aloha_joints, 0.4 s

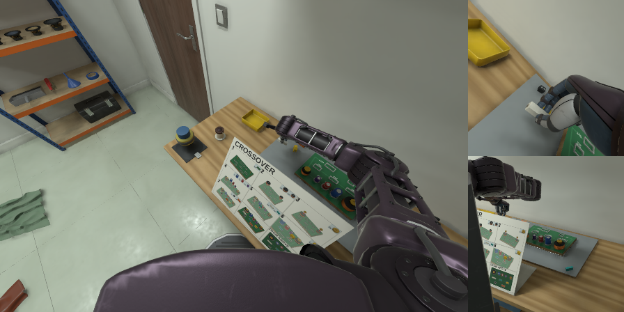R joints 56 39 -77 83 28 -76 91, 574 -233 119, 0 0 -100, 78 -63 0, 7, tips 12 28 104, 20 48 105, 5 48 105, -8 34 50, -18 34 45. Torso joints 786. Base. Camera 121 -3 694, 54 0 -84, 0 -100 0
[0.985, 0.687, -1.337, 1.454, 0.482, -1.329, 1.585, 0.09, 0.012, 0.028, 0.104, 0.020, 0.048, 0.105, 0.005, 0.048, 0.105, -0.008, 0.034, 0.050, -0.018, 0.034, 0.045, 0.786, 0.000, 0.000, 0.000]

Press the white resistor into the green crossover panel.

[0.984, 0.688, -1.336, 1.454, 0.483, -1.328, 1.584, 0.00, 0.014, 0.040, 0.101, 0.019, 0.041, 0.103, 0.005, 0.043, 0.103, -0.008, 0.035, 0.048, -0.018, 0.034, 0.043, 0.786, 0.000, -0.001, -0.003]
